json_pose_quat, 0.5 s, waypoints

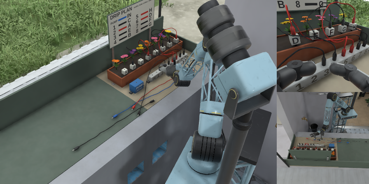R 548 -682 1026, 65 -72 -25, -75 -66 -4, 23, tips 0 -24 158, 30 121 160, 0 22 160, -30 120 160. Camera -88 957 2276, 36 -67 -65, -88 -47 0
{"arm": {"position": [0.548, -0.682, 1.026], "rotation": [0.239, 0.715, -0.337, 0.565], "gripper": 0.023, "thumb": [0.000, -0.024, 0.158], "index": [0.030, 0.121, 0.160], "middle": [0.000, 0.022, 0.160], "ring": [-0.030, 0.120, 0.160]}}

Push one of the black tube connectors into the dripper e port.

{"arm": {"position": [0.531, -0.569, 1.057], "rotation": [0.119, 0.788, -0.423, 0.432], "gripper": 0.022, "thumb": [0.000, -0.025, 0.157], "index": [0.030, 0.124, 0.157], "middle": [0.000, 0.021, 0.160], "ring": [-0.030, 0.124, 0.158]}}
